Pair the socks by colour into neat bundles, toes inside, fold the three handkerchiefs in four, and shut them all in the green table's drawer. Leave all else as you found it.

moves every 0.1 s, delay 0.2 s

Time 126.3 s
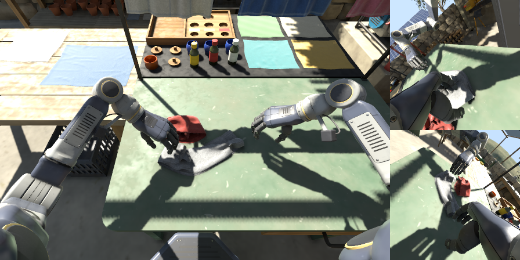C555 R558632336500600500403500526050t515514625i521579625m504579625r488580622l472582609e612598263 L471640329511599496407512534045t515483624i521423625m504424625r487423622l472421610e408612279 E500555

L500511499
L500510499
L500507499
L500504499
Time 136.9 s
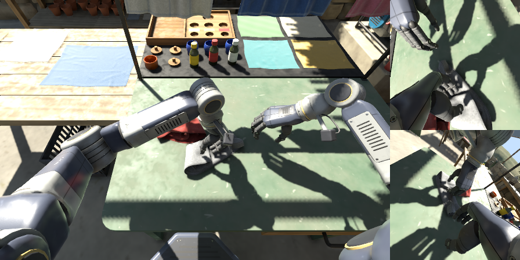C555 R558632336500600500403500524050t515514625i521579625m504579625r488580622l472582609e612598263 L510639328460590482418456464031t515476624i521430625m504430625r487430622l472428609e437600306 E500555

R498498499500498500500 L500491499
R498498499500497500500 L499491499
R497499499500496500500 L498490499
R497499499500496500500 L498490499
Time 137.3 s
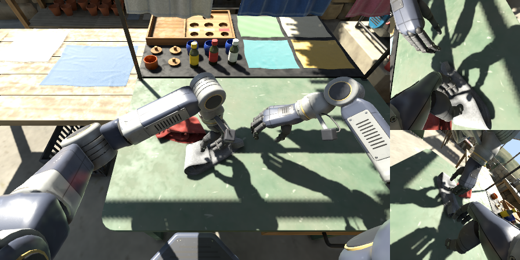C555 R557632336500600500402500521050t515514625i521579625m504579625r488580622l472582609e612598264 L510636328460590482418456464031t515476624i521430625m504430625r487430622l472428609e437599307 E500555

R496499500500496500500 L496491499501501498500e494496502
R495500500500495500500 L491491499501502496500
R494499500500494500500 L483490500502503492500
R493499500500493500500 L476489500503505488500
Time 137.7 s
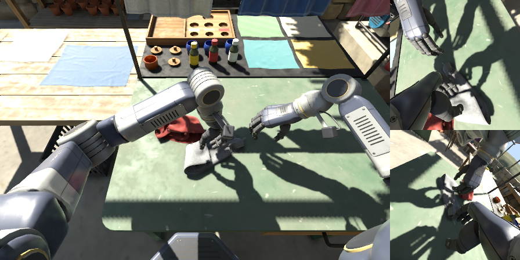C555 R556632336500600500401500514050t515514625i521579625m504579625r488580622l472582609e611597267 L508631328463591483416459465031t515476624i521430625m504430625r487430622l472428609e434597307 E500555

R492499501500492500500 L470489500505507486500
R491500502501492500500 L465490500505508485500
R490500502501491499500 L462492501505508484500
R490500501500491499500 L461493501504508485500
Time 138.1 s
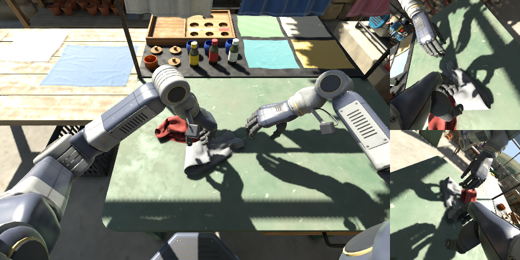C555 R553632337500600500400500502050t515514625i521579625m504579625r488580622l472582609e610596272 L497627329481598493406480471031t515476624i521430625m504430625r487430622l472428609e419604297 E500555

R490500502500491500500 L461495502503507489500e476512468
R490500502500491500500 L463496503503506492500e481506474
R490500502500492500500 L466498503502505496500e486503482
R490501502500492500500 L469500503500504499500e489500489
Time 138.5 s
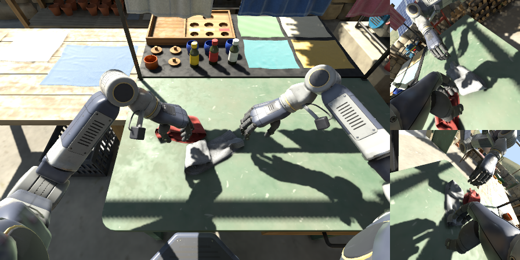C555 R549632338500600500401500488050t515514625i521579625m504579625r488580622l472582609e608594278 L481625331500600500402499481031t515476624i521430625m504430625r487430622l472428609e408611281 E500555

R490501502500493500500 L470500504500503500500e490497492
R490501501500493500500 L470500506500502500500
R491502501500493500500 L470501506500502501500
R490503501500493500500 L471501506500502501500
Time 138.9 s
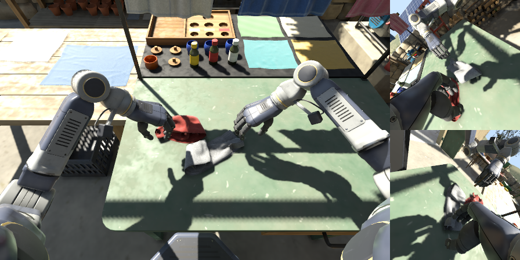C555 R545633339500600500402500478050t515514625i521579625m504579625r488580622l472582609e606593282 L469625332501600501401501486031t515476624i521430625m504430625r487430622l472428609e405611277 E500555

R490503501500493500500 L472501506500502500500
R491502501500494500500e494495511 L473501507500502500500
R491502501500494500500 L475502507
R491502502500494500500 L477502507500501500500
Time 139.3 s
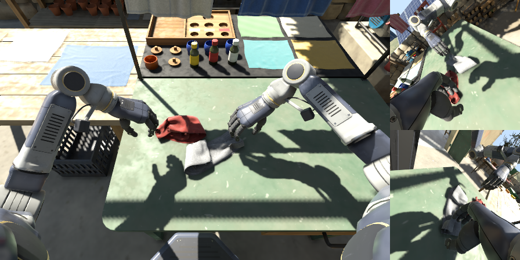C555 R540635340500600500406500466050t515514625i521579625m504579625r488580622l472582609e602592288 L454626336501600500401501489031t515476624i521430625m504430625r487430622l472428609e401609274 E500555

R492502501501495500500 L479502506
R493502501501496500500 L480502506500501501500
R494502500500496500500 L482502505
R495501500500497500500 L485502504
